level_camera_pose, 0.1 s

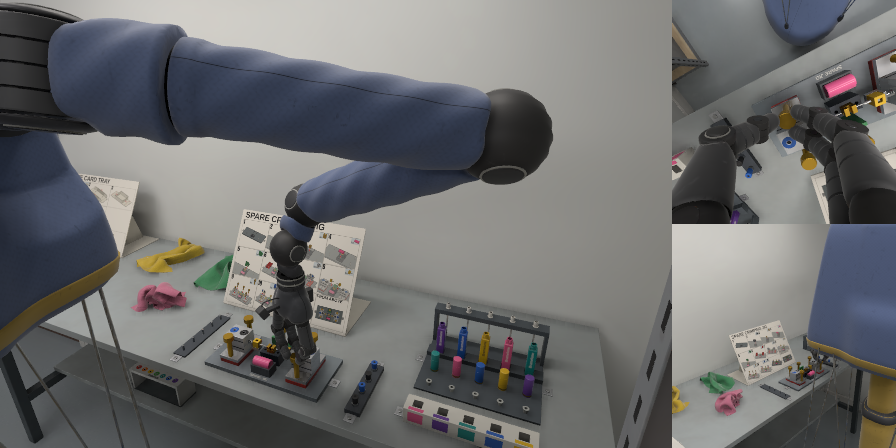R -106 643 801, 0 100 0, -58 0 81, 12, tips 0 -17 176, 15 17 177, -15 17 178. Base. Camera 1543, -1 38 92, 100 3 0
R473661450500600500442500581012t500500500i500500500m500500500 B500500500

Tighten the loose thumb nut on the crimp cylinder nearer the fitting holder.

R473661450500600500481500598000t500511496i500491497m500490497
